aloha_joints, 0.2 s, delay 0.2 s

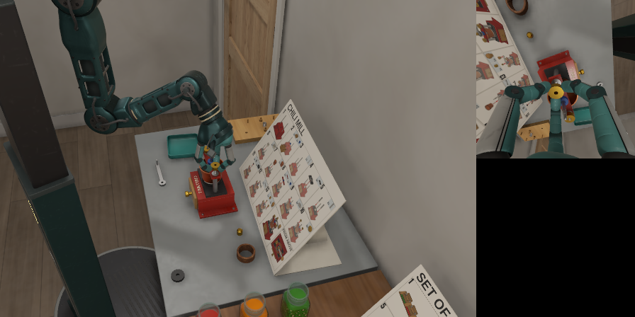R joints 41 -6 128 -18 -86 -156, 285 -222 179, 0 0 -100, -35 94 0, 20, tips 0 -18 152, 17 10 152, -15 9 152. Torso joints 829. Base. Camera -211 -985 1025, 45 59 -67, 81 -58 3
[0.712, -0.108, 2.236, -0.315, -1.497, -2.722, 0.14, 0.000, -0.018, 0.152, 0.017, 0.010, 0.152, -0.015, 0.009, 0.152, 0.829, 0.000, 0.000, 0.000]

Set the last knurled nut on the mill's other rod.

[0.712, -0.116, 2.220, -0.316, -1.474, -2.715, 0.03, 0.000, -0.008, 0.147, 0.005, 0.001, 0.146, -0.002, 0.000, 0.145, 0.829, 0.000, 0.000, 0.000]
